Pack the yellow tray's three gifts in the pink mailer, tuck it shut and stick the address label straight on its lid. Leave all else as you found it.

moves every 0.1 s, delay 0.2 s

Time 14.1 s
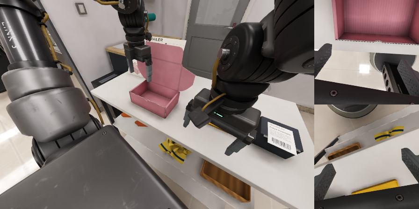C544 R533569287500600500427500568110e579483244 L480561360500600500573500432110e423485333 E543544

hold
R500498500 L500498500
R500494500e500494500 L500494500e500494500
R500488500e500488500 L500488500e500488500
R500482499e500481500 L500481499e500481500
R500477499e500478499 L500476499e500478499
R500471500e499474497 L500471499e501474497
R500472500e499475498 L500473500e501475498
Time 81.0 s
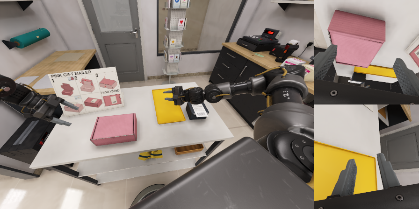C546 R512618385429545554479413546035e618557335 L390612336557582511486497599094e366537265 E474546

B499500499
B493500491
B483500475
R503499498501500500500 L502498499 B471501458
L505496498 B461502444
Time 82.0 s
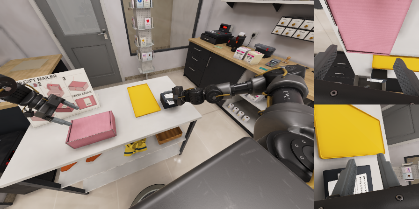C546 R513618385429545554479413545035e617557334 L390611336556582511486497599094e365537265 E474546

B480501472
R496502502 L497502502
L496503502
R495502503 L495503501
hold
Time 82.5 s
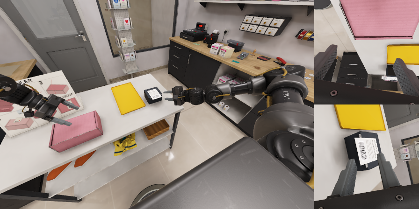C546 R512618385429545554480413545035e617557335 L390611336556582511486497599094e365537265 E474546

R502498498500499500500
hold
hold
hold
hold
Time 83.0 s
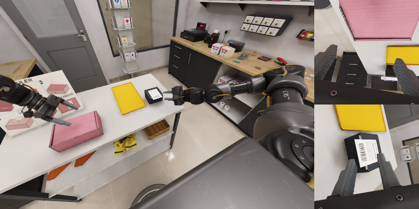C546 R512617385429545554479413545035e617557335 L390611336556582511486497599094e365537265 E474546

hold
hold
R494514511
R486528523
R481534528
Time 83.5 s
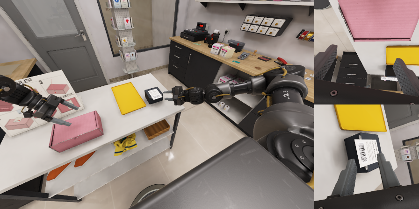C546 R512619386429545554479413545035e616557336 L390611336557582511486496599094e365537265 E474546

R481529526
R484520518
R487513512
R488509509
R488507509500500500465
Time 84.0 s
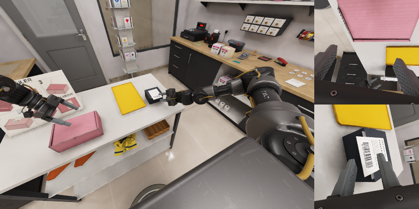C546 R504632397429546553479414545035e603564344 L390612336557582511486497599094e366537265 E474546

R491505507
hold
hold
hold
hold
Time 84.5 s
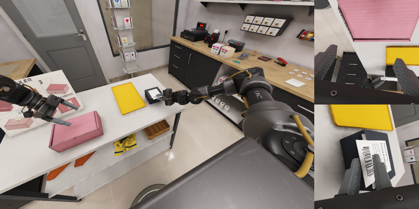C546 R500634399429546553479414546006e599565346 L390612336557582511486497599094e366537265 E474546

R501504498499500499500
R500495500
R499483503e501485501
R498471505e502479501
R497465507e503479500
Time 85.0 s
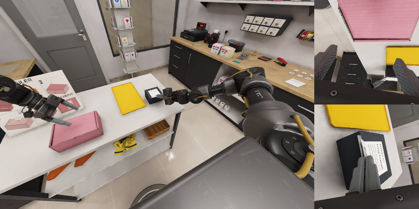C546 R500630400429545554479413545000e600563346 L390612336557582511486497599094e366537265 E474546

R496462505e505478499
R493460504e502478500
R479470493e491483504
R463481480e477488511
R451493470500499500500
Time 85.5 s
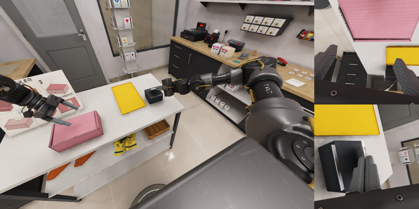C546 R496613402429545554479413545000e600553346 L390612336557582511486497599094e366537265 E474546

R448497469
R446500467500499500500
R448501467
R448500467500499500500e449500513
R448500467e446499511
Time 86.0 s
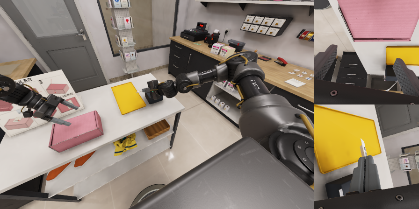C546 R471610387428545553479413545000e581552354 L390611336557582511486497599094e366537265 E474546

R447500467500499500500e443498508
R447500467e441499505
R448500466500499500500e441500502
R448500466e440501497
R448500467500499500500
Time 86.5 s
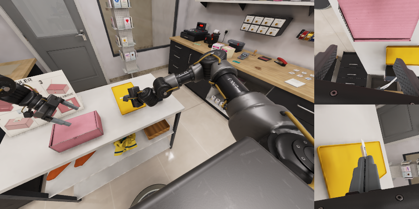C546 R445611370427545552478413545000e553552357 L390612336557582511486497599094e366537265 E474546

R448500467
R448500467
R448500467500499500500
R449500467
R449500468 L496500500500498500460
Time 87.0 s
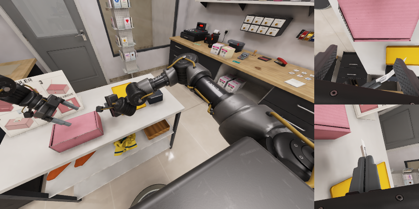C546 R419611354427545551477413545000e524555352 L390612336557582511486497599094e366537265 E474546

R449500467500499500500 L477502502500490500460
R449500467 L454504503500482500460
R448500466 L439505503500476500460
R451500468 L441505503500476500460
R468500479 L461504502500484500460
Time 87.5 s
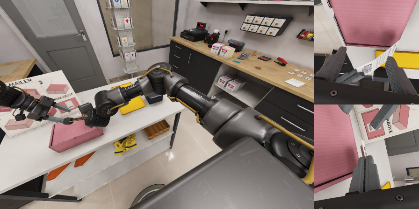C546 R394612339426545550477413544000e499559338 L376613337553582522466497594053e362540261 E474546

R488499492 L485501501500493501460
L500500501500499501469
R503499501
hold
R499500499500499500500
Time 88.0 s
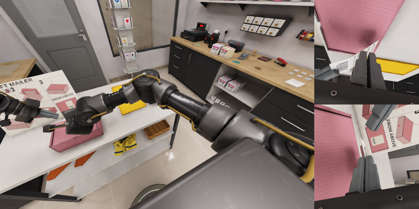C546 R385612333426545550477413544000e491560332 L366614338549582529453497588000e360542258 E474546

hold
hold
L502499501
hold
hold
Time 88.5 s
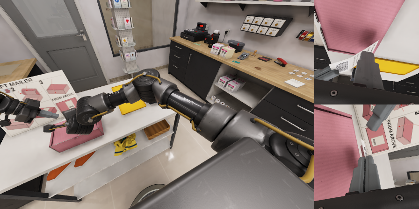C546 R386612333426545549476413544000e492560332 L366614338549582529453497588000e360542258 E474546

hold
hold
L500499499
hold
hold
